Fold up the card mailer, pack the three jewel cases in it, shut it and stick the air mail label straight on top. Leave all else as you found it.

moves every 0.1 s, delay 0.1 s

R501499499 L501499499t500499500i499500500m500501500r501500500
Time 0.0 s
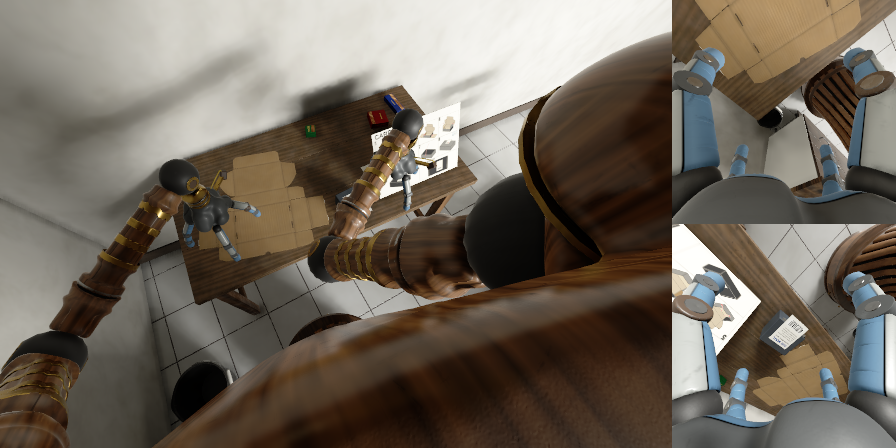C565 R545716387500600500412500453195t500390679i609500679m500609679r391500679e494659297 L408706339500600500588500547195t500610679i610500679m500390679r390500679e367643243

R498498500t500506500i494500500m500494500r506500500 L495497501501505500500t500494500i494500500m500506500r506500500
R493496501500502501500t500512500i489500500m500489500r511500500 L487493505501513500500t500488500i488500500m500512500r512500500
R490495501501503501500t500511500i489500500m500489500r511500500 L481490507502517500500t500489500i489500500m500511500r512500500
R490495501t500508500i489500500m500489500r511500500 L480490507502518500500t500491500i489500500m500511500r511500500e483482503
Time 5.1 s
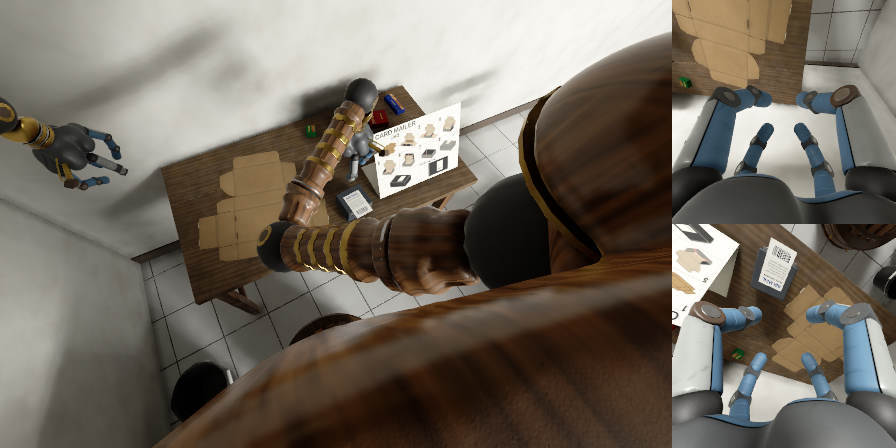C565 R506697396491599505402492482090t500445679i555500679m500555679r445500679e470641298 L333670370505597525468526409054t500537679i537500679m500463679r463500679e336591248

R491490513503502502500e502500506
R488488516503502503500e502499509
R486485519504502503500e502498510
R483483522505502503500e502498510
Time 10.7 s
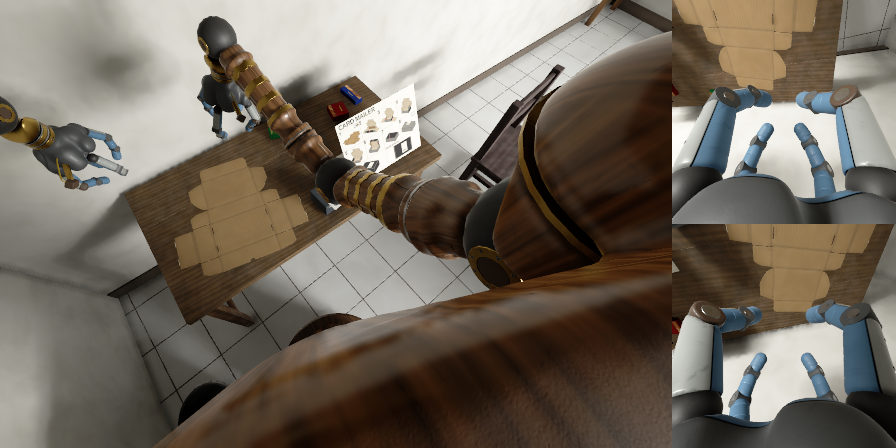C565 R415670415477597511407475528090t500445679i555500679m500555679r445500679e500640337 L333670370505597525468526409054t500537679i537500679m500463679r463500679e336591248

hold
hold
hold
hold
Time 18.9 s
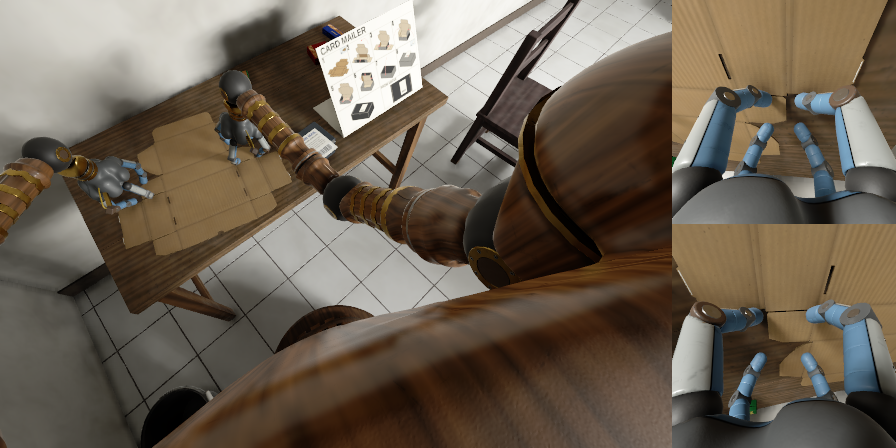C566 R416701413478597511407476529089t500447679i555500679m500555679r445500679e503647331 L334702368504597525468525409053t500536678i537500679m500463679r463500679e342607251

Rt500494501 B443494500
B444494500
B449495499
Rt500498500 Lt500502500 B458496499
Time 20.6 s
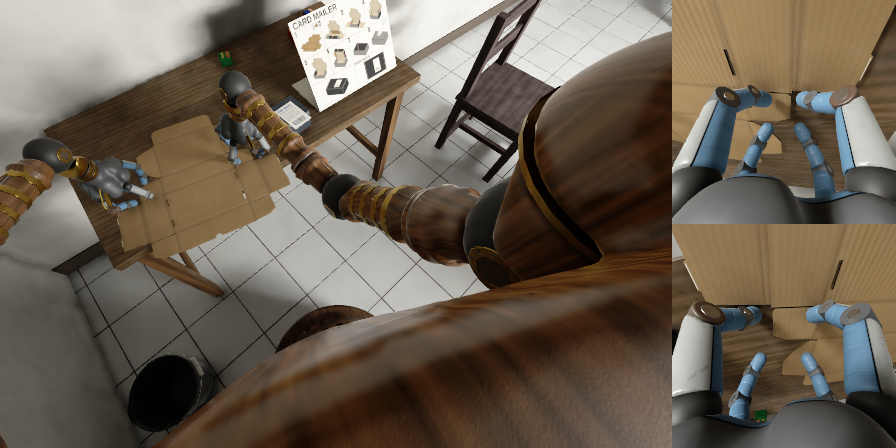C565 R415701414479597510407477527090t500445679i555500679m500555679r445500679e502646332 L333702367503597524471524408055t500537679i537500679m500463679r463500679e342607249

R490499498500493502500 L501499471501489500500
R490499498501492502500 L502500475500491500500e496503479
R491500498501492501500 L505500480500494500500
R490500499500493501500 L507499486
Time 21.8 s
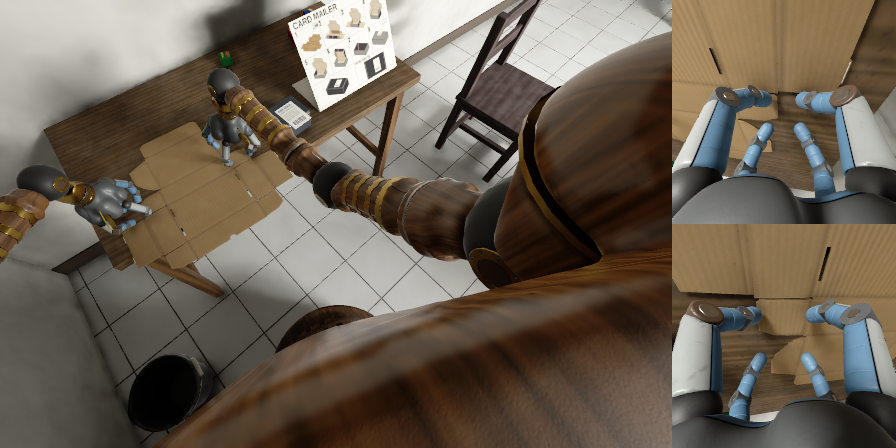C565 R406701413476597506403475507090t500445678i555500679m500555679r445500679e498641336 L335702351499597526489525404055t500538679i537500679m500463679r463500679e339611231

Lt500502501e517530500
L501500500500500501500e518530502
Le519529503
Lt500501501e521528504
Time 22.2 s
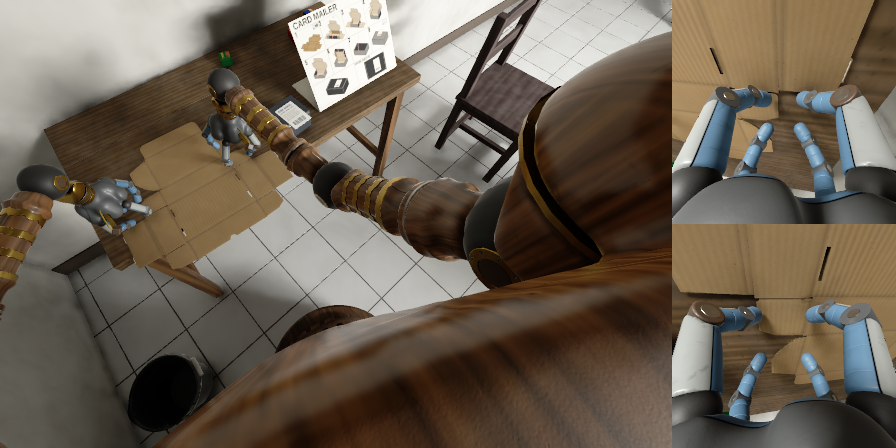C565 R406701413476597506403475508090t500445679i555500679m500555679r445500679e498641336 L336702352499597525488525404056t500538679i537500679m500463679r463500679e345622230

Le521527505
Le521525506
Lt500501500e522524507
Le523522508
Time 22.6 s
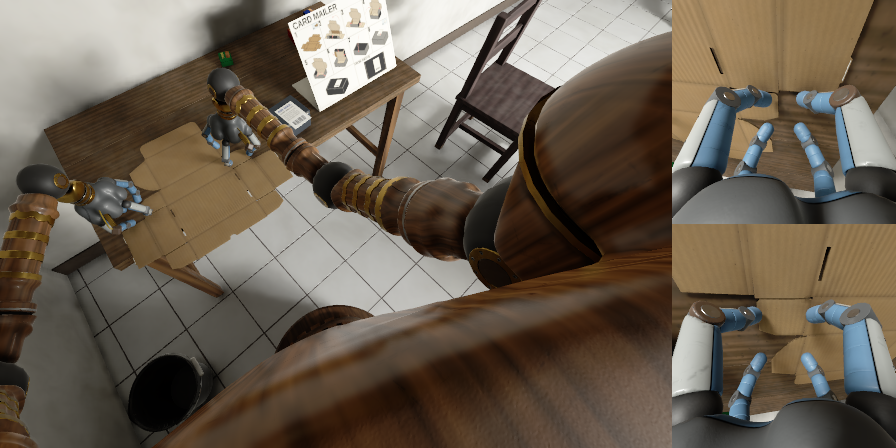C565 R406701413476597506403475508090t500445679i555500679m500555679r445500679e498641336 L335702352499597525488525404055t500538680i537500679m500463679r463500679e354634230

Le523521509
Le522519510
Lt500501500e522518511
Lt500500499e521516511
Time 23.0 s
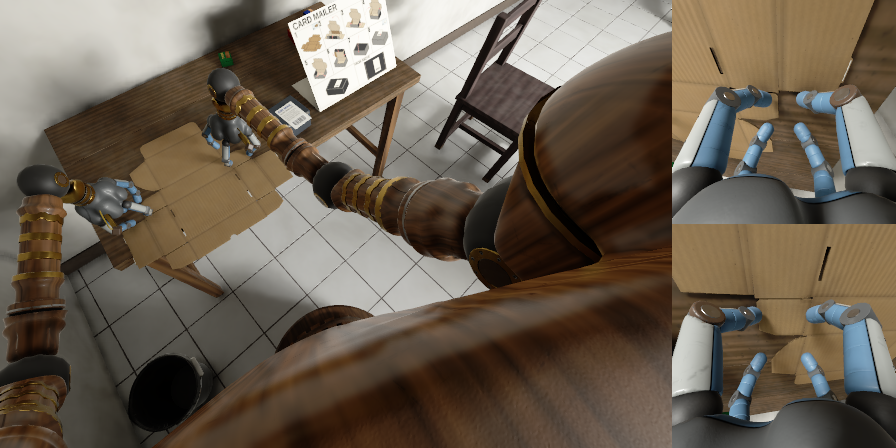C565 R406701413476597506403475508090t500445679i555500679m500555679r445500679e498641336 L335702351499597525488525404055t500538679i537500679m500463679r463500679e364643233

Lt500500499e521514511
Lt500500501e520513512
Lt500500501e519511512
Le519510513
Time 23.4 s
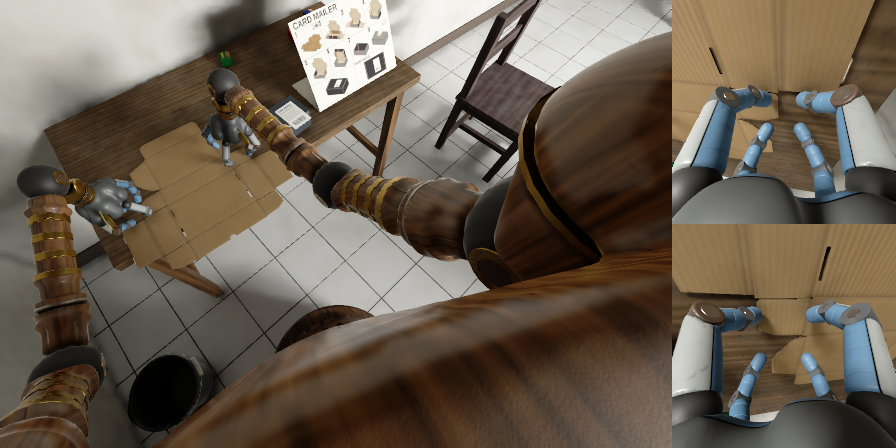C565 R406701413476597506403475508090t500446679i555500679m500555679r445500679e498641336 L335702351499597526488525404055t500537679i537500679m500463679r463500679e373650237

Le518508513
Le517507512
Le516506512
Le516506513
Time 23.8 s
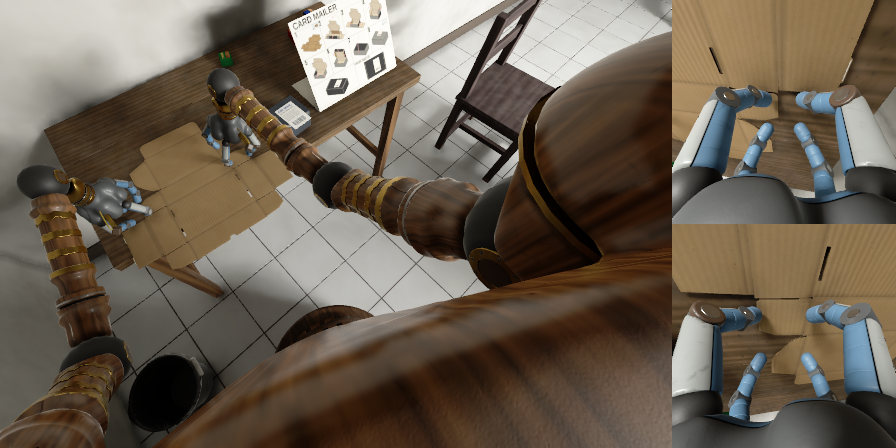C565 R406701413476597506403475508090t500445679i555500679m500555679r445500679e498641336 L335702351499597526488525404054t500537679i537500679m500463679r463500679e382655241

Le515505513
Le514503512
Rt500499501
hold
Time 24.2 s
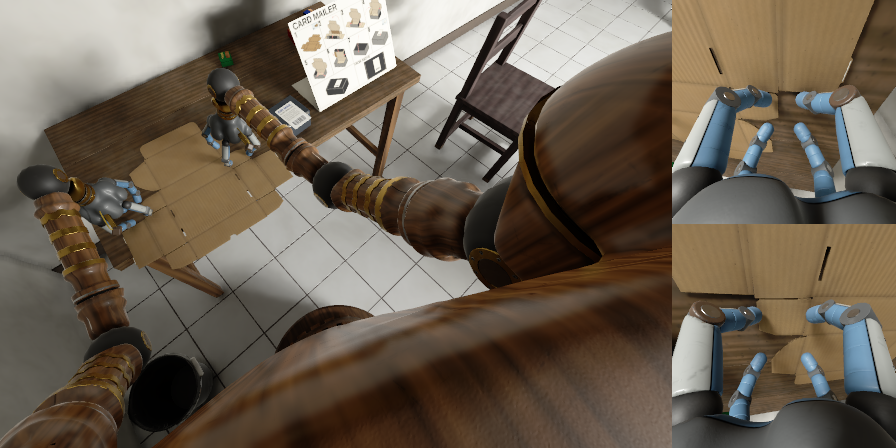C565 R406701413476597506403475508090t500445679i555500679m500555679r445500679e498641336 L335702351499597526488525404054t500537679i537500679m500463679r463500679e389657246

Rt500499500
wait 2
R511482494500502502500 L507481505500499499500t500502500
R522467486501503503500 L513464510499497498500
R528473475501501506500 L519470511498492498500t500501500
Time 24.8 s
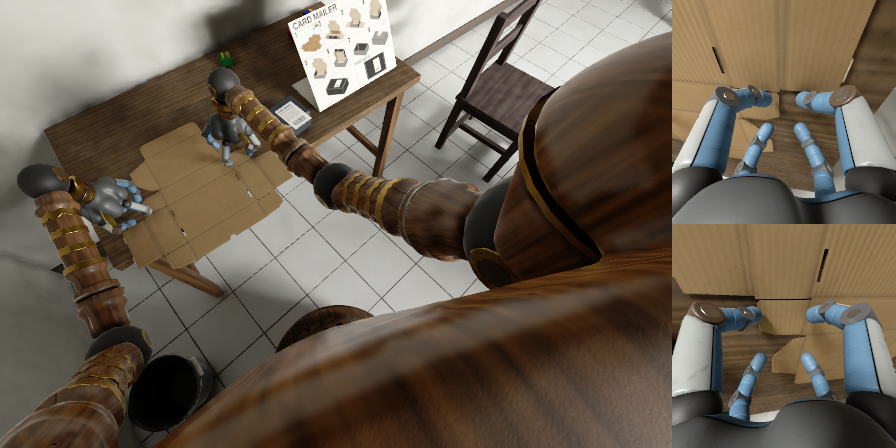C565 R407698412475597506404474509090t500445679i555500679m500555679r445500679e500643334 L337700352500597525489525404055t500538679i537500679m500463679r463500679e389657247

R529487465500499508500 L522486510497487497500t500499500
R530494460500498509500 L522496510497484496500
R529497458501497509500 L521499509497483496500
R530498457501497509500 L521501508497483496500
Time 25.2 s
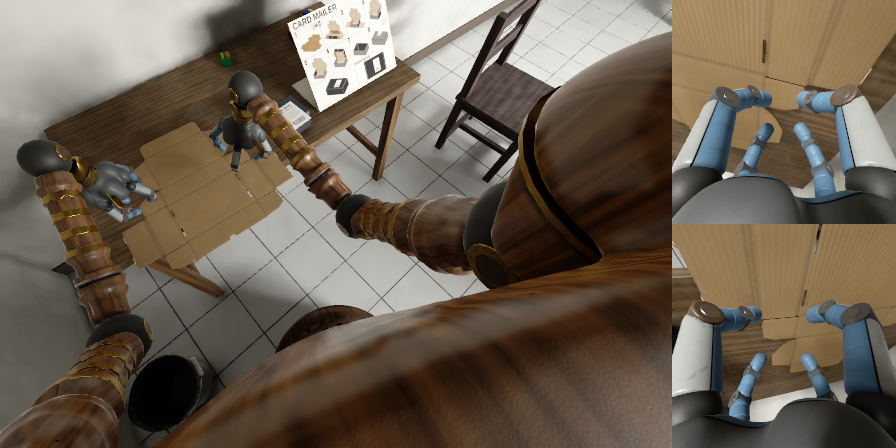C565 R419690398464593508407464508090t500445679i555500679m500555679r445500679e513658320 L344692357500598521508521403055t500538679i537500679m500463679r463500679e389655253

R530498456501497509500 L521501508498483497500
R530498457501498510500 L521500508498483497500
R529498457501497510500 L521500508497483497500
R527500456501497509500 L521500509497483497500
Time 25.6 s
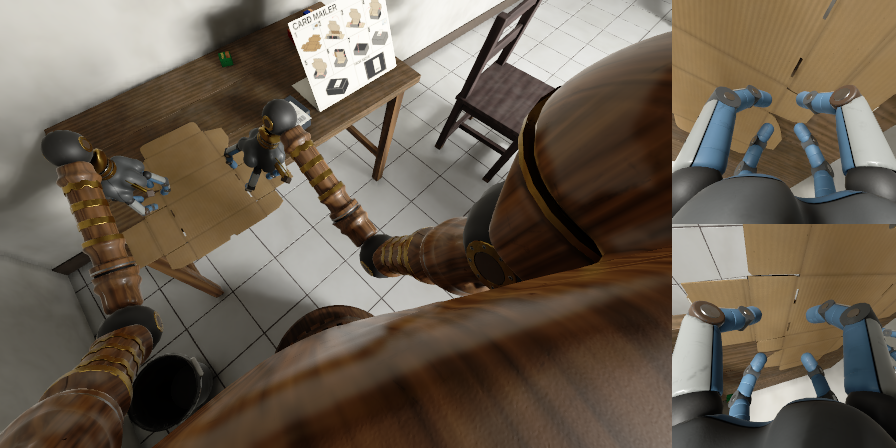C565 R431689379451586509413450504090t500445679i555500679m500555679r445500679e528669299 L354692361500598518535516408055t500537679i537500679m500463679r463500679e393655257

R525503454502498509500 L521501509497483497500
R519509453505498509500 L520501508497483498500
R512514452507498508500 L520500508497483498500
R507518451508499508500 L521500508498483498500
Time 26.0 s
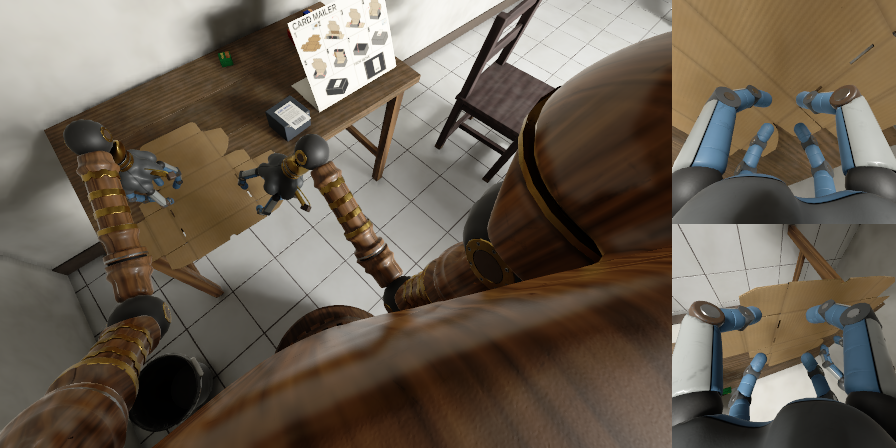C565 R441690359439578512421439498090t500445679i555500679m500555679r445500679e541674273 L362693365500599512559510420055t500537679i537500679m500463679r463500679e397655262

R505520451509500508500 L520501508498483498500
R504523453509500508500 L520501508497482499500
R502528458509500508500 L520500508497482499500
R497537471508500507500 L521500508497483499500
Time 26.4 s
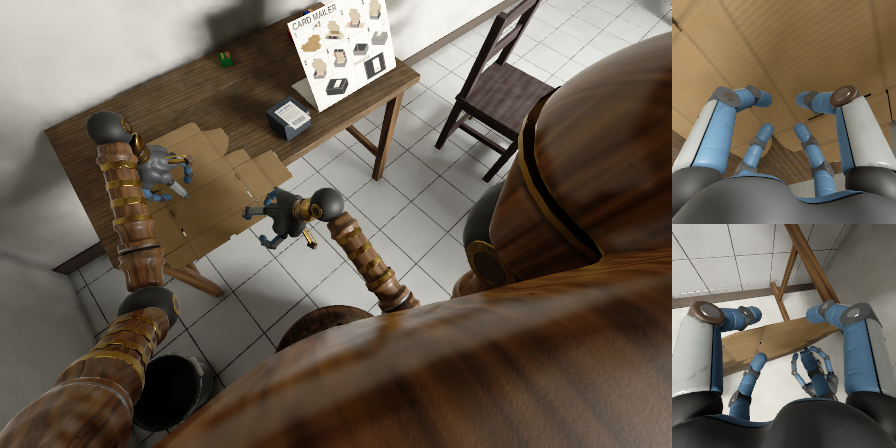C565 R443699339430569520429431489090t500445679i555500679m500555679r445500679e556671245 L371694369500600508579505439055t500537679i537500679m500463679r463500679e401654268

R492545484507500506500 L521501508497483499500
R488548492507500505500 L521502509498483499500
R486547497506501504500 L520502508498483499500
R484537504504501503500 L519503507497484499500
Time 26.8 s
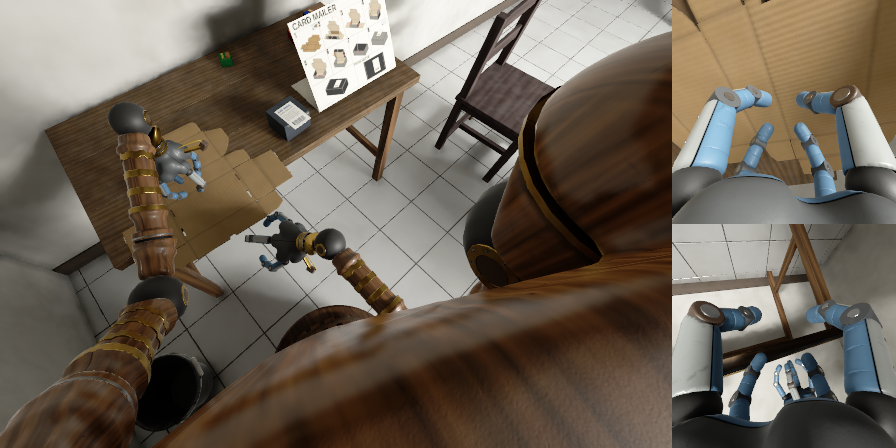C565 R439717331424559528435427480090t500445679i555500679m500555679r445500679e563667235 L380694373500600504593501463055t500537679i537500679m500463679r463500679e405652273

R483524511503500502500 L518506507498485500500
R483512515 L513513505499489500500
R484504517 L507518502499495500500
R489500511 L502516499
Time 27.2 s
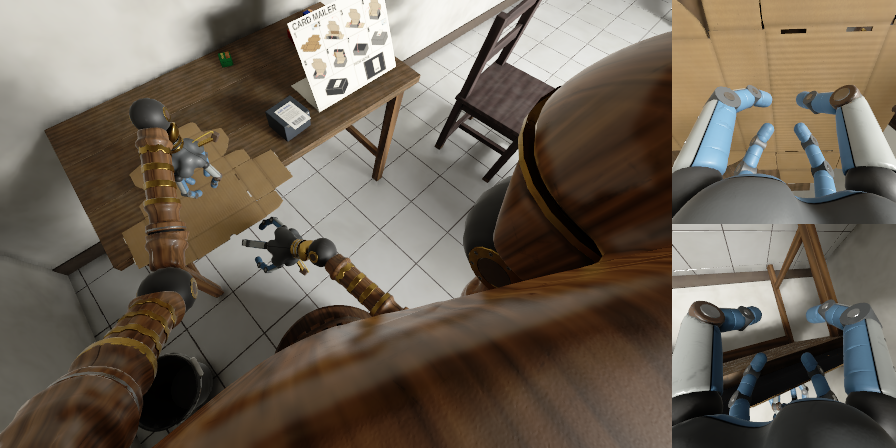C565 R431729335423555530438425477090t500445679i555500679m500555679r445500679e560670243 L387698376500600500599500485055t500537679i537500679m500463679r463500679e409651276

R496499503500500500500 L501512499
L501509498501500500500
L501508499
L500508499
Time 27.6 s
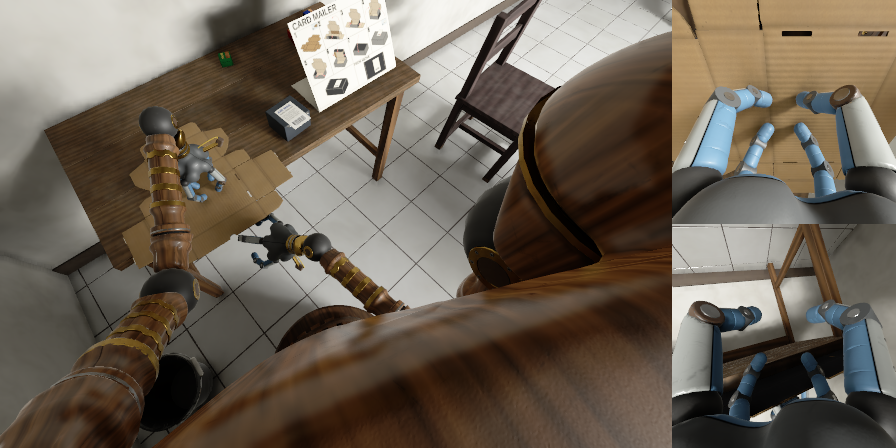C565 R429729338423555531438425477090t500445679i555500679m500555679r445500679e558671246 L388704376500600500599500486055t500537679i537500679m500463679r463500679e410652275

Lr499500500
hold
hold
hold
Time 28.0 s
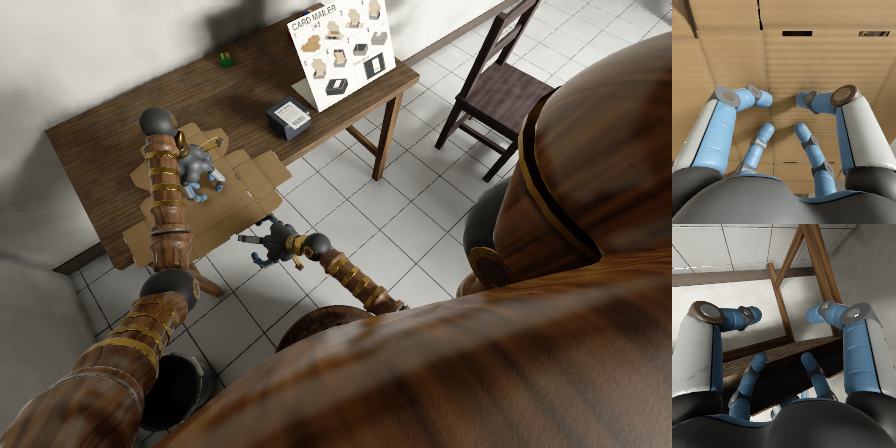C565 R428729338423555531438425477090t500445679i555500679m500555679r445500679e557671247 L387704376500600500599500486054t500537679i537500679m500463679r463500678e409652276

hold
Li502499501m501499501
R498500500 Lr499499501
hold
Lm501498501
hold
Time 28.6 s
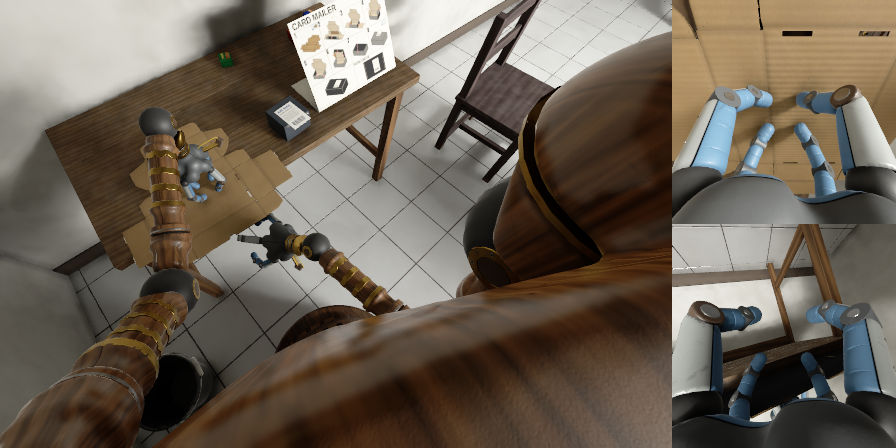C565 R428729339423555531438425477090t500445679i555500679m500555679r445500679e557671247 L387704376500600500599500486054t500537679i537500679m500463678r463500678e409652276

Lt500500501
R500496500500501500500
R499486500499503498500e494500493 Li503499501
R498478500499504497500e492499491 Lm502498501
R497475500500504497500
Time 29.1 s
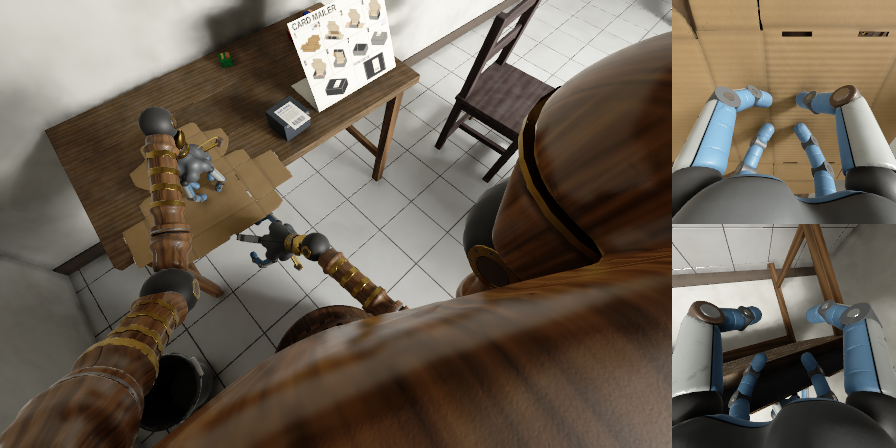C565 R428727338424556532436426479090t500445679i555500679m500555679r445500679e556671245 L387704376500600500599500486054t500537679i537500679m500463679r463500679e409652276

R496474501500505497500
R495474502499507496500 Lr499500502
R495473502498508496500r499502500 Li499500500
R494473503498509495500m499502500r499503500
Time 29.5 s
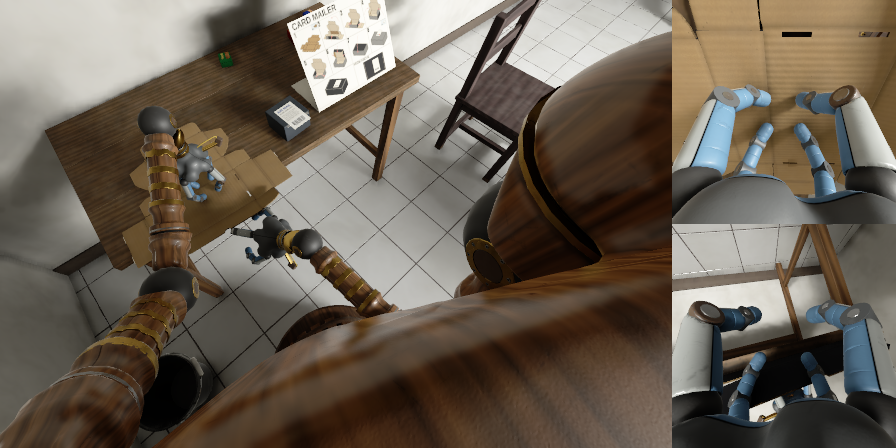C565 R427717339429561536431428486089t500445679i555500679m501554679r446498679e553670243 L387704376501600499599499486055t500536679i539499679m501462679r463500678e409651277

R492474504499510494500 L501509498t500501501i499501500m500499501
R491477507499511495500m497505500r499501500 Lr498500501
R490480511499511495500r500499500 Li499501499m499500500
R488483514500509494500m496507501
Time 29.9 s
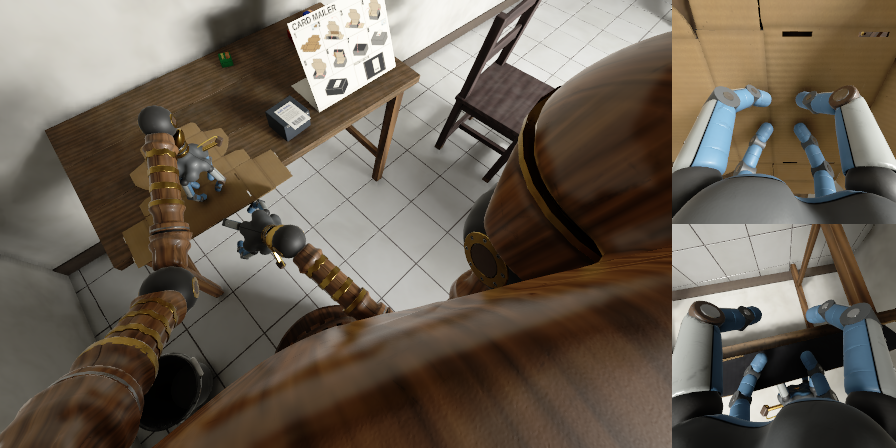C565 R424707341440567544425434499087t500445679i555500679m503551678r445501679e547671245 L388704376501600499599499486055t500537679i538500679m501462679r463500679e409651277

R488487517501507493500m495506501 Lt500501500i499500499
R488491518501506493500m495507501
R489494518500504493500r499501500 Li500500501m498500500
R490496517500502492500m494508501 Lm498500501
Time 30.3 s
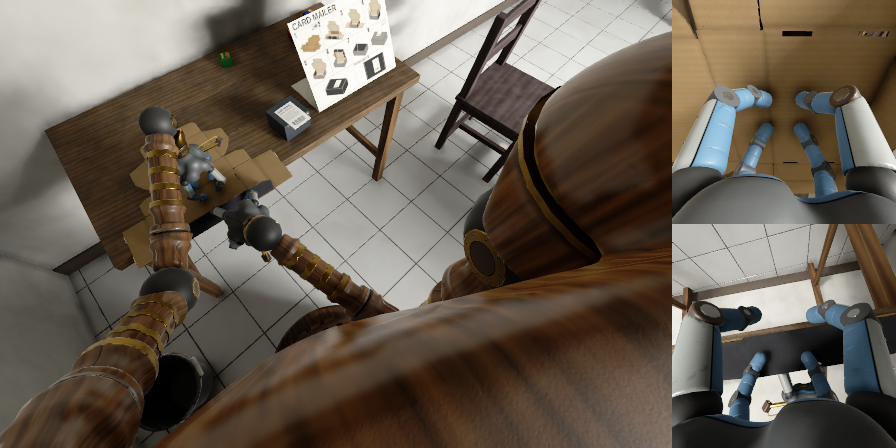C565 R420702347453572551419442507088t500445679i555500679m502552678r447499679e541674259 L388704377500600500599500486055t500537679i537500678m501462679r463500679e410652277

R490499516499502492500r498502500
R491501514499502493500m495507502 Lt500501500
R494499511498499493500t500505500i495500500m499499501r504500500
R500491506496495492500m501497501 Li501500500r498499501
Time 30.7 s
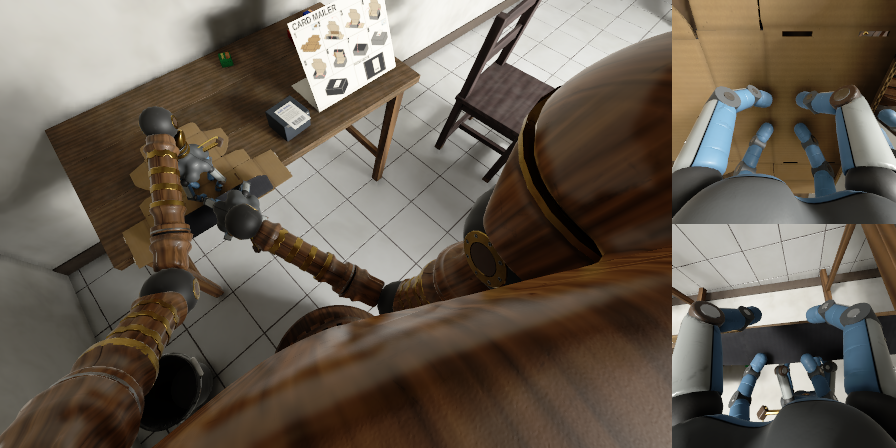C565 R416701354462577552413451510091t500445679i555500679m498555678r445501679e534674276 L388704376500600500599500486055t500537679i537500679m501463679r463500679e410652276

R507485501495494493500t500509500i491500500m501492501r509499500 Lt500501501m497500501
R515486498494495493500t500511500i488500500m500489500r512500500
R522489496492497493500t500505500i495500500m500489500
R525492495491499493500t500505500i494500500m500495500r505500500
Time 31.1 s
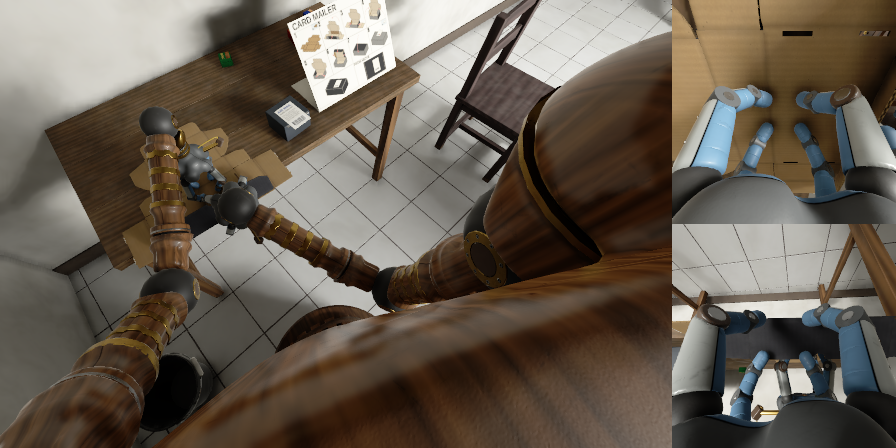C565 R419696354467584544408461506074t500454679i546500679m500548679r454500679e532673283 L388704376500600500599500486055t500537679i537500679m501463679r463500679e410652276

R526494497492500493500t500507500i492500500m499494500r506500500 L501505497
R529497503493500494500t500512500i488500500m499490500r510500500 L501496496
R531500507493500495500t500505498i492500497m499492498r508500498 L503490488
R532500507493500495500t500515493i477500489m499477490r524500490 L505490473m499500500r500499500
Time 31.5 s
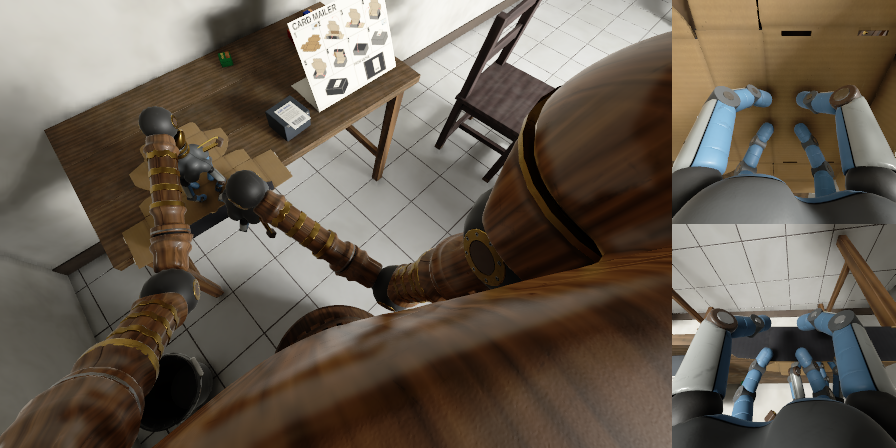C565 R432694353474591534405470509055t500464679i537500679m501538679r463500679e533673283 L388703375500600500599500486056t500538679i537500679m499463680r462500679e410652275

R532501509494499494500t500524487i465500480m500465481r535500480 L507494460t500499499m501500499r501500499
R529504512495497494500t500526487i465500479m500464479r536500478 L508497456m502500499
R526508517496496495500t500514493i481500489m500480489r520500489 L507501461
R522511519497495495500t500483510i521501513m500520512r479501513 L505507474
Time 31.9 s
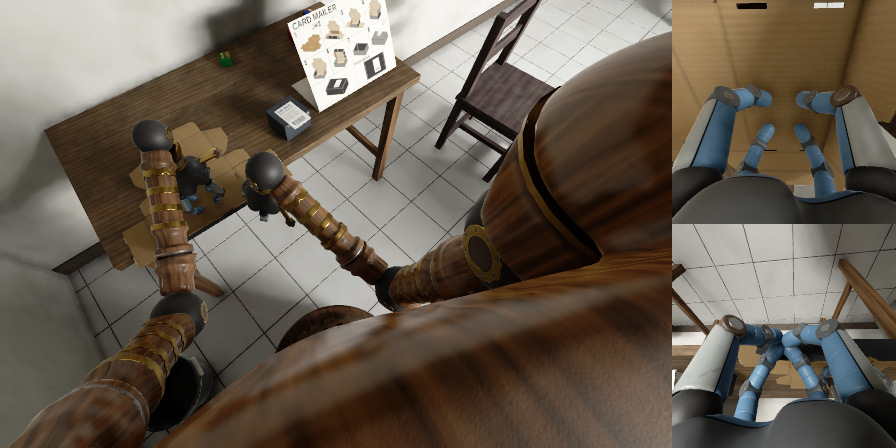C565 R446695357481595525403478509005t500486669i509499665m500510666r492499666e535673283 L391700360500600501599500486055t500537679i537500679m499463679r462499679e414660263

R518510517498495496500i523501513m501522512r477501513 L503510486
R510506509 L501512494
Rm500510504 L501511497
Ri503501501m499504502
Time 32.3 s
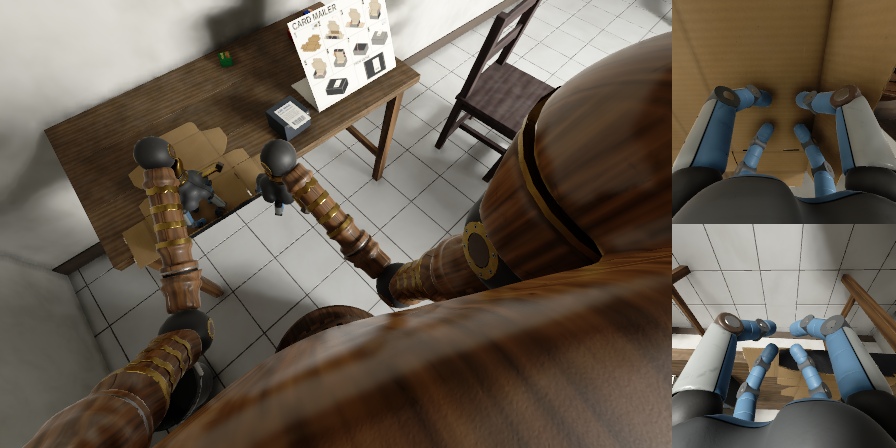C565 R453699363484597521402483503039t500470678i528499678m501528677r472499678e535673285 L392704353500600501599500486054t500537678i537501678m500463678r463500678e417664256

Lt500501501
R499500500 Lt500498499i496500499m500504499r504501499
Lt500495498i492500497m500508497r508500497
Rm499501500 Lt500493498i490500497m500510497r510500497
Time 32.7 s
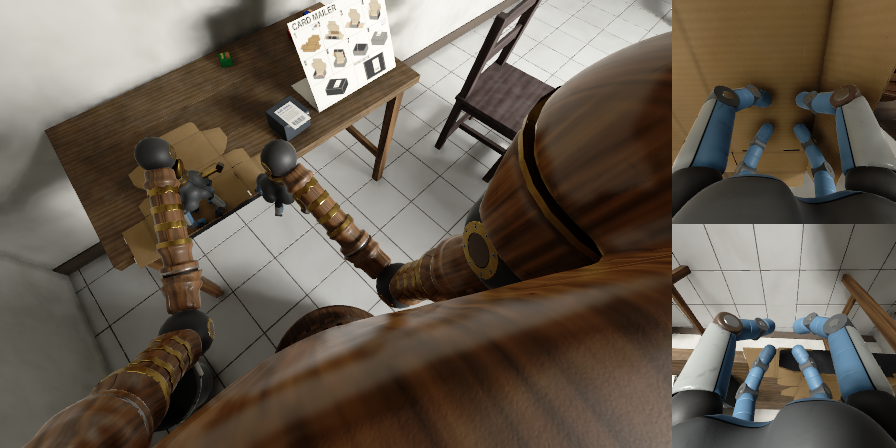C565 R453699364484597521402483503043t500469679i531500679m500531679r469499679e535673285 L392704354500600501599501486054t500537678i537500678m500463678r463500678e416664256

hold
R497498504498497499500 Lr503500499
R492497513493492497500e495492542 L500504498t500500501i501500501m500499501r499500501
R488496520489489496500 Lt500502501i503500502m500496502r496500502
